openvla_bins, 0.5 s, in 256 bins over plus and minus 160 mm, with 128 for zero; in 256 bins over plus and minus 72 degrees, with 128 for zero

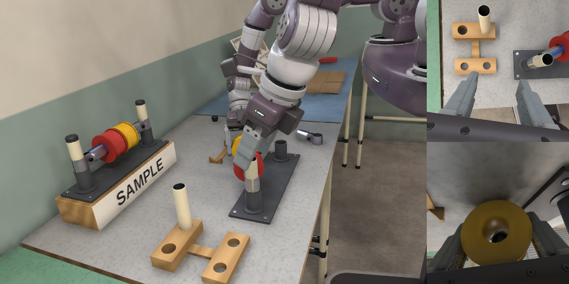R 95 26 978, 6 95 -32, 100 -8 -5, 81. L 69 19 574, -25 75 62, 59 -39 71, 56. Base. Camera 476, -10 -91 -41

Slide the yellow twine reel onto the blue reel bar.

128 132 115 128 128 128 194 128 128 128 128 128 128 153 128 128 128
